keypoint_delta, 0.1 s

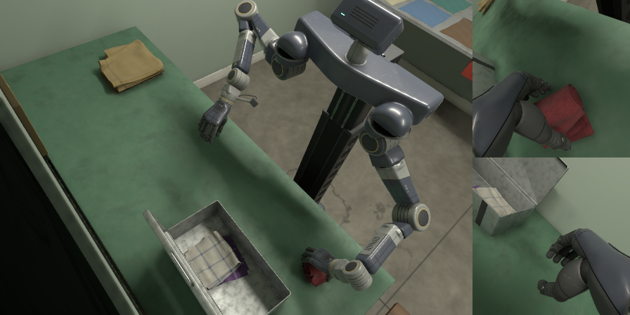R 12 1028 846, -13 97 -22, -56 -26 -79, 39, tips 15 20 124, 21 74 125, 4 74 126, -13 74 122, -27 77 109. L 420 1201 408, 3 100 -5, 51 -6 -86, 89, tips 15 4 125, 21 -99 126, 4 -100 125, -13 -101 122, -27 -97 106. Base. Camera 2041, 8 80 59, 100 -10 0

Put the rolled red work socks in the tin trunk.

R500500500498499497503501504t500500500i500500500m500499500r500499500l500500500 L499505501499500503504501495t500501499i500499499m500502500r500503500l499498499 B500500500
